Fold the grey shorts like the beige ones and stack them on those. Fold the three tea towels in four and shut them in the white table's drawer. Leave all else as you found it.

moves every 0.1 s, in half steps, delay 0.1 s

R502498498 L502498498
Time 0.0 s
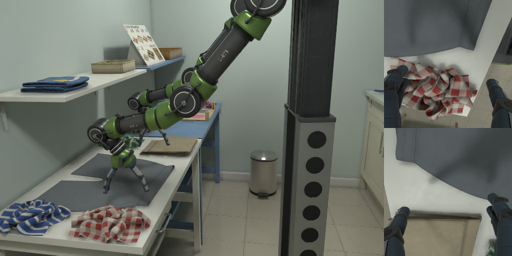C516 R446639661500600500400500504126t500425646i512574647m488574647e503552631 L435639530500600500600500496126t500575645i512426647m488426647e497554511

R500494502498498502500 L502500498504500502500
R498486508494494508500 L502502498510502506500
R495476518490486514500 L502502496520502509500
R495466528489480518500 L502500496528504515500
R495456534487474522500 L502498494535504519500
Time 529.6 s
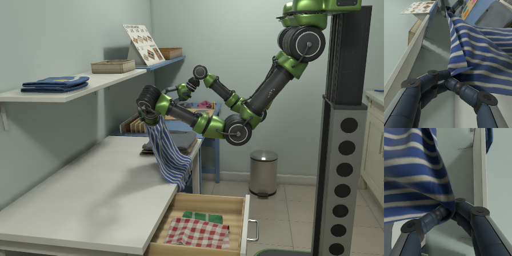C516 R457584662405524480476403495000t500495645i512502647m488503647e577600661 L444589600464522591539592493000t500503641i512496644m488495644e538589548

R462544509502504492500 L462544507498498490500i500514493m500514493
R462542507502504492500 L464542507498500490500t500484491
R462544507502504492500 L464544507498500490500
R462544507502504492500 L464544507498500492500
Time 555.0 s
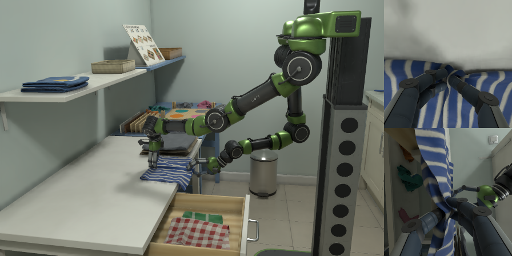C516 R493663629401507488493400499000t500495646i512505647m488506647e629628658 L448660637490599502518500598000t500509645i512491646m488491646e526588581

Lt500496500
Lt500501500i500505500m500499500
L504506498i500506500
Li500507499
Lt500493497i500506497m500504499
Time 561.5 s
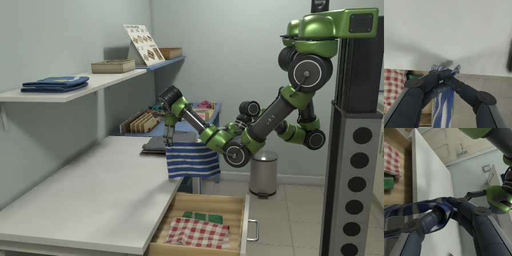C516 R515616584409524465470405511000t500495646i512505647m488506647e636625615 L471617592484598511519492598000t500505644i512497646m488495645e541609529

B495568500
B495565500
B495562500
B495556499
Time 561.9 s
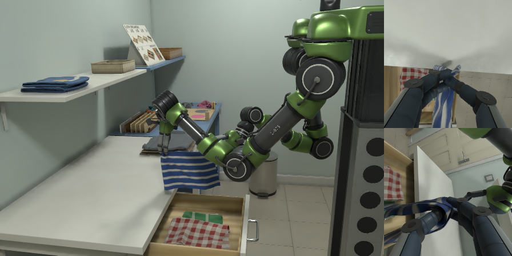C516 R512616554409524465470405511000t500495646i512505647m488506647e633625586 L468617562484598512519491598000t500505644i512497646m488495645e538609501

B496550499
B497542500
B498533500
B498523500
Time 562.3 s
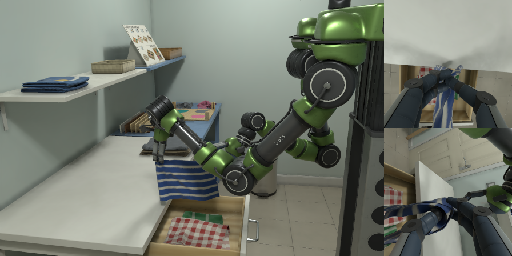C516 R510616534409524465471405511000t500495646i512505647m488506647e631625568 L466617542484598512519491598000t500505644i512497646m488495645e536609482

B499513500
hold
hold
hold
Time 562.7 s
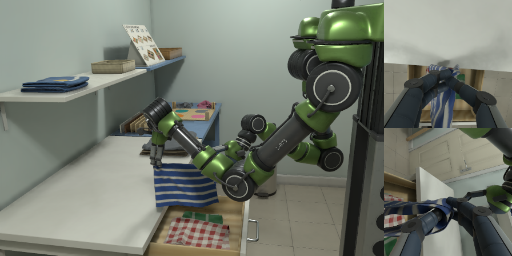C516 R509616529409524465470405511000t500495646i512505647m488506647e631625564 L465617537484598512519491598000t500505644i512497646m488495645e536609479

hold
hold
hold
hold
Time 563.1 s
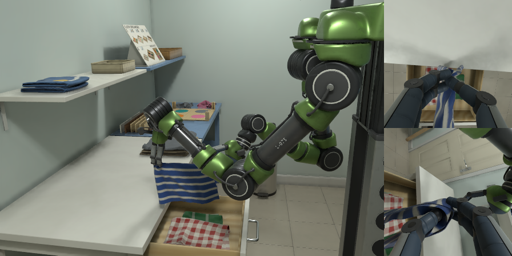C516 R510616530409524465470405511000t500495646i512505647m488506647e631625564 L465617538484598512519491598000t500505644i512497646m488495645e536609479

hold
hold
hold
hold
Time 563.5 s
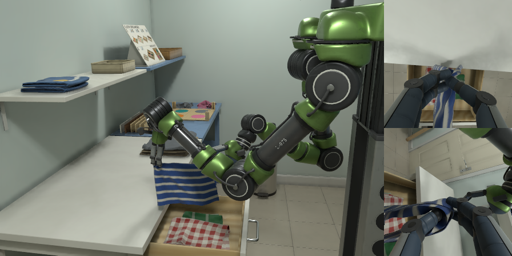C516 R510616530409524465470405511000t500495646i512505647m488506647e631625564 L465617538484598512519492598000t500505644i512497646m488495645e536609479

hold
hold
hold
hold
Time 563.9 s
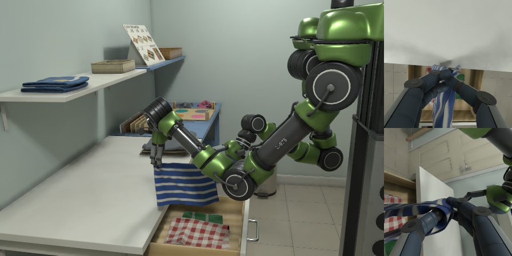C516 R510616530409524465470405511000t500495646i512505647m488506647e631625564 L465617538484598512519491598000t500505644i512497646m488495645e536609479

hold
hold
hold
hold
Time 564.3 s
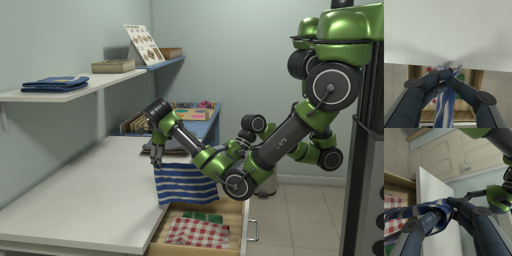C516 R510616530409524465470405511000t500495646i512505647m488506647e631625564 L465617538484598512519491598000t500505644i512497646m488495645e536609479

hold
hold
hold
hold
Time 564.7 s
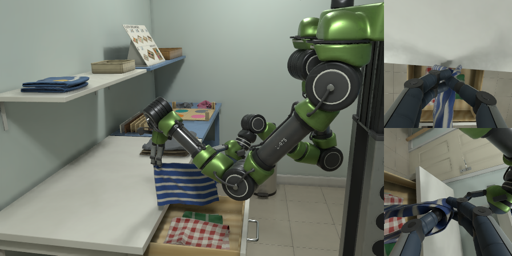C516 R510616530409524465470405511000t500495646i512505647m488506647e631625564 L465617538484598512519491598000t500505644i512497646m488495645e536609479

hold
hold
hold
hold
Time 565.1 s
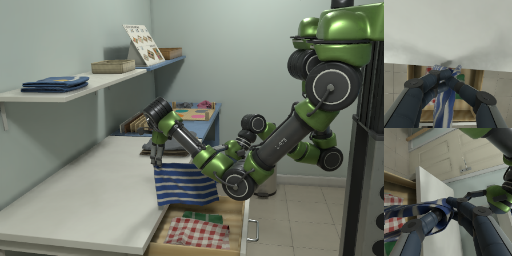C516 R510616530409524465470405511000t500495646i512505647m488506647e631625564 L465617538484598512519491598000t500505644i512497646m488495645e536609479

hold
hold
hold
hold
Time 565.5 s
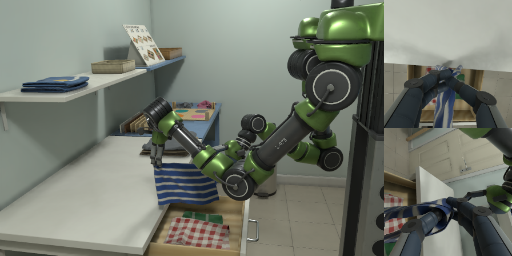C516 R510616530409524465470405511000t500495646i512505647m488506647e631625564 L465617538484598512519491598000t500505644i512497646m488495645e536609479

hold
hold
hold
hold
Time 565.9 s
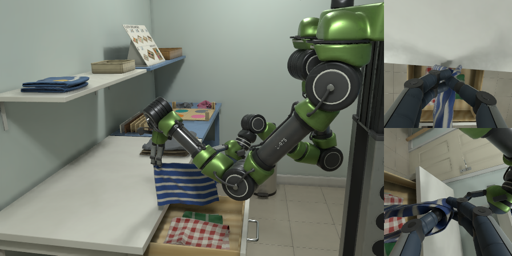C516 R510616530409524465470405511000t500495646i512505647m488506647e631625564 L465617538484598512519491598000t500505644i512497646m488495645e536609479

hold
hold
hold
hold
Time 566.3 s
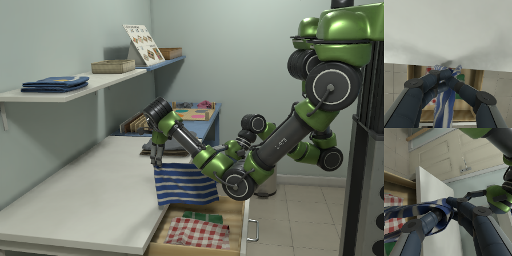C516 R510616530409524465470405511000t500495646i512505647m488506647e631625564 L465617538484598512519491598000t500505644i512497646m488495645e536609479

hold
R508504496496502498500 L508502494496500500500
R516508492490502494500 L514506488492500502500
R526516483484504490500 L523514481484500502500
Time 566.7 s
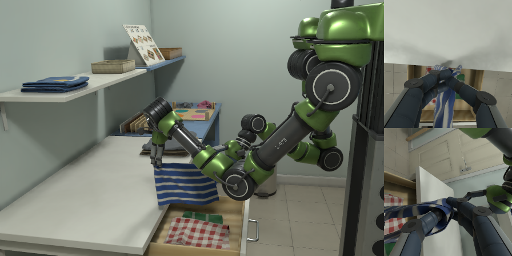C516 R510617529409524465470405512000t500495646i512505647m488506647e632625565 L466617537484598511519493598000t500505644i512497646m488495645e536609479

R531520479478506489500 L529518475478500505500
R535524477474508487500 L533522471476500505500
R537526477472508485500 L535524471474500505500
R533530481474508485500 L533528473476500505500
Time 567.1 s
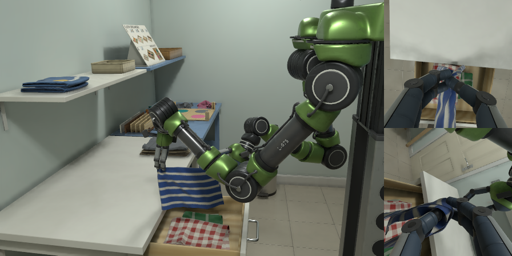C516 R515620526410526466464410526000t500495646i512505647m488506647e638623567 L470620533482598499519505598000t500505644i512497646m488495645e540612479

R532536483476508487500 L529532479476500505500
R526542487476508487500 L526540483478500503500
R522546491478506487500 L522544487480500503500
R520548495478506487500 L520548489480500503500
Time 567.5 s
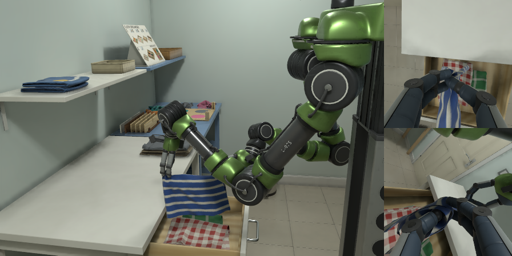C516 R520627524410528466459418540000t500495646i512505647m488505647e644621569 L475626529480597486519518597000t500505644i512497646m488495645e545614479

R520548495478508487500 L518548491482500505500
R520548495478508487500 L518550491482500505500
R520548495480508487500 L518548491482500505500
R516540496482506491500 L516540494484500504500
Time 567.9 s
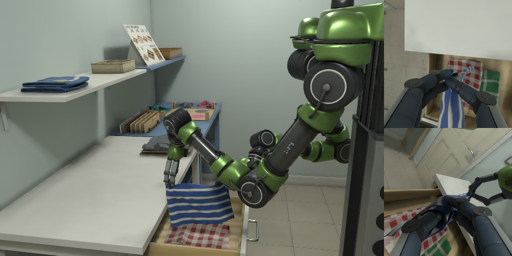C516 R523635523411531466455428552000t500495646i512505647m488505647e648618569 L478635528478594475518529594000t500505644i512497646m488495645e549617479

R514532498486504492500t500527483 L514532494488500502500
R508518498
R506508498496502496500
hold
